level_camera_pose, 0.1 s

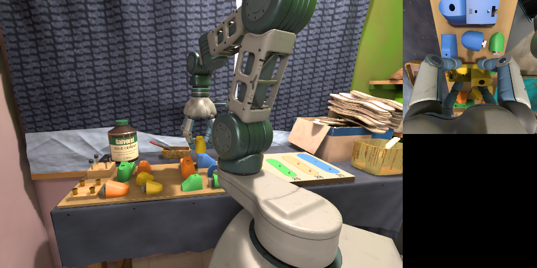R -5 194 620, -1 100 0, -58 0 -81, 53, tips 0 -37 156, 35 0 156, 0 35 156, -37 0 157. Base. Camera 324, 0 25 97, 100 -1 0
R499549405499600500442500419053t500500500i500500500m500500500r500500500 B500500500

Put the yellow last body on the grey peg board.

R512548404500600499442499419038t500512496i483500494m499483494r520500493
